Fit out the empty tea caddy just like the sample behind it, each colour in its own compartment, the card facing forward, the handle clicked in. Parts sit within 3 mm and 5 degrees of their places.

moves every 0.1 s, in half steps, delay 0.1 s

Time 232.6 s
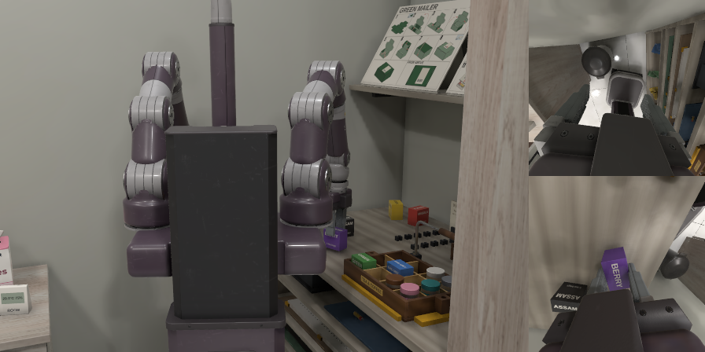C512 R549631656499600500429500430039e536514621 L432616671500600499600500501094e428508624

R525428460500456500500
R541442438500430500500
R551456421500410500500
R557462415500402500500
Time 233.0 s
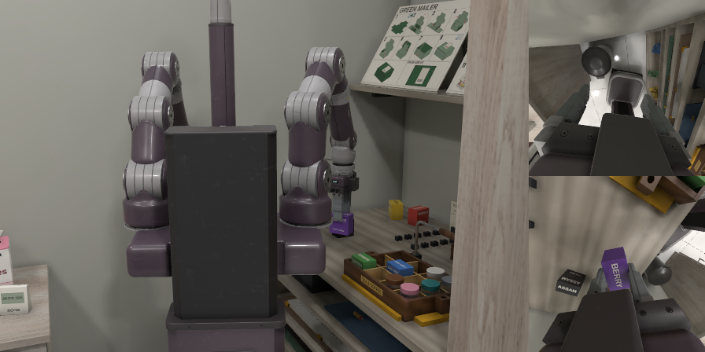C512 R553617648500600501452500412039e534506608 L431616671500600499600500501094e428508624

R558464411500398500500
R560466410498396500500e504476451 Le500502500
R558474411498396500500
R558486411498396500500e514484471 Le500502500
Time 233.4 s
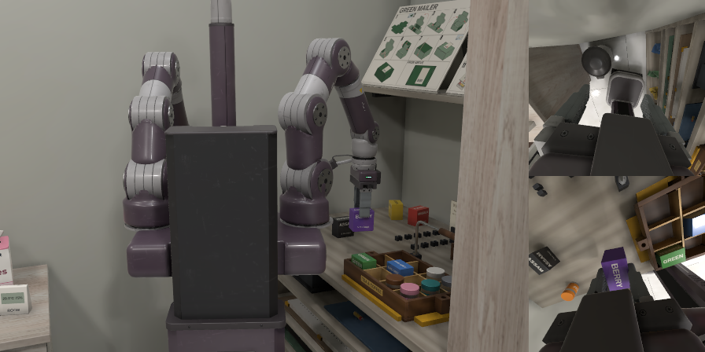C512 R566610631499600501521502402039e535501596 L431616671500600499600500501094e428508624

R558500409500396498500e522496478
R560514408500396498500e531504483
R560522410500398498500e539512485
R560524410498398498500e545514484
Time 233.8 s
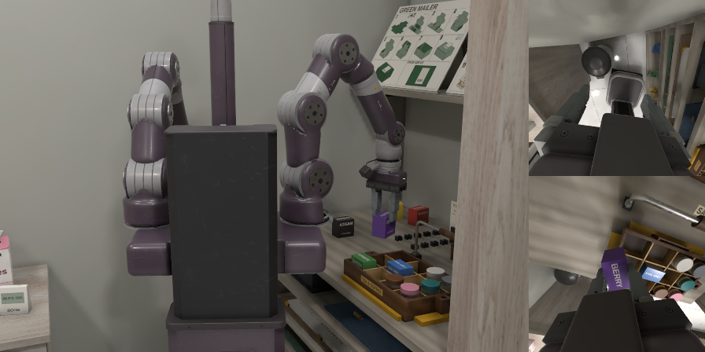C512 R578609612499600501582502442039e539499590 L431616671500600499600500501094e428509624

R558522411498398498500e548514480
R555522415498404498500e546516478
R542518432500424498500e538516481
R528512453500448498500e525512486
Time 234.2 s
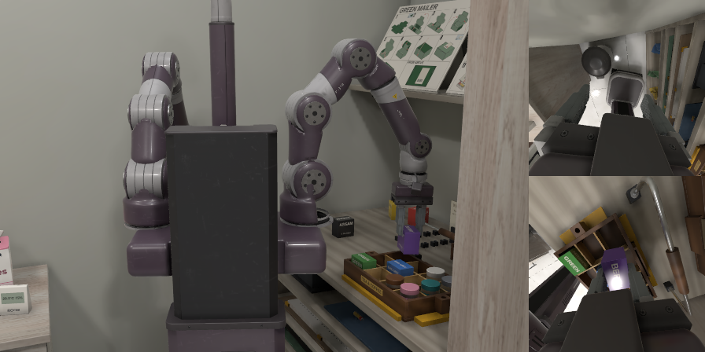C512 R590614594499600501599501510039e549502586 L432616671500600499600500501094e428509623

R514504475498472498500e513506493
Re504502500
hold
hold
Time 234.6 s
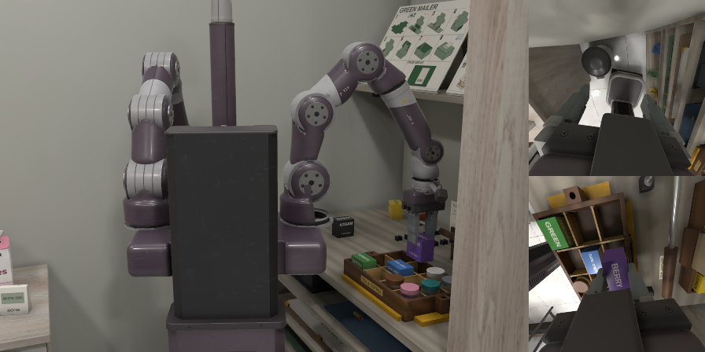C512 R594616588499600500594501534039e552504584 L432615671500600499600500501094e428509623

R498512498500500498500
R498526498
R496546500502500496500
R498558500
